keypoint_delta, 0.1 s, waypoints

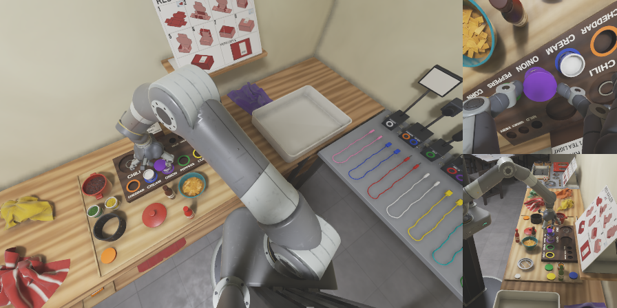R -336 789 411, 0 100 0, -100 0 2, 55, tips 0 -40 176, 30 115 164, 0 38 178, -30 115 164. Base. Camera 922, 0 86 51, 100 0 0

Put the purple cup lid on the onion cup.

R507518522484499491516499514t500501500i500500500m500497500r500500500 B500500500
